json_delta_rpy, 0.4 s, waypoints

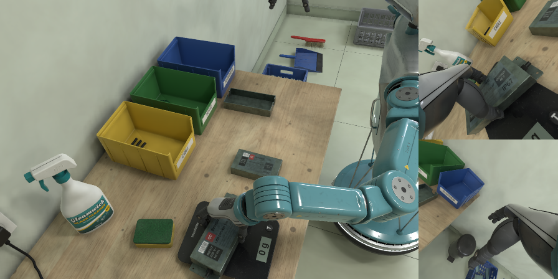R 522 -43 1120, 0 0 -100, 100 0 0, 96, tips 15 -12 123, 21 106 124, 4 106 125. L 476 697 954, 1 17 -98, -100 10 1, 72, tips 15 -4 125, 22 -92 127, 5 -91 126. Camera 303 1004 1697, 33 -57 -76, -92 -39 -10

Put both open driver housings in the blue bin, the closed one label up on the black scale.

{"right": {"position": {"x": -0.4, "y": -1.2, "z": 0.3}, "rotation": {"roll": 0.1, "pitch": 0.1, "yaw": -0.1}}, "left": {"position": {"x": -1.6, "y": -1.0, "z": -14.0}, "rotation": {"roll": -0.4, "pitch": -0.1, "yaw": -0.1}, "grip": 0.60, "thumb": {"thumb_x": 2.6, "thumb_y": -44.0, "thumb_z": -9.0}, "index": {"index_x": -1.4, "index_y": 18.3, "index_z": 1.1}, "middle": {"middle_x": -1.0, "middle_y": 18.6, "middle_z": -3.3}}}
